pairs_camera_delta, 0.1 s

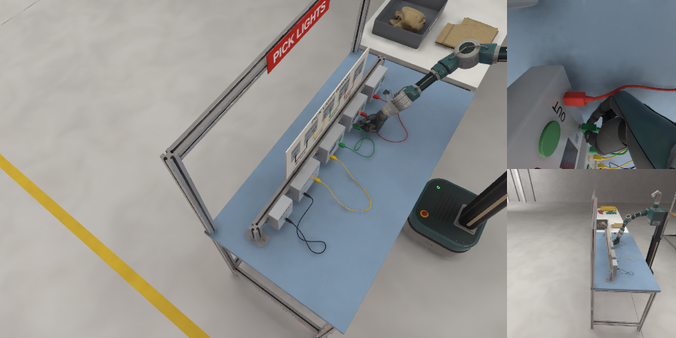R 511 -213 1628, -97 24 5, 19 61 77, 0, tips 12 38 123, 16 59 125, 7 45 63, -10 43 56, -22 41 51. Base. Camera 2252, -9 -50 -86

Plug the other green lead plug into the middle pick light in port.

position x=-9 y=-8 z=+0 rotation rx=-0.9 ry=+1.6 rz=-0.4 thumb thumb_x=+7 thumb_y=+26 thumb_z=-12 index index_x=+6 index_y=-29 index_z=-14 middle middle_x=+0 middle_y=+0 middle_z=+0 ring ring_x=+0 ring_y=+0 ring_z=+0 little little_x=+0 little_y=+0 little_z=+0 | base forward=+0 left=+0 turn_left=+0.0
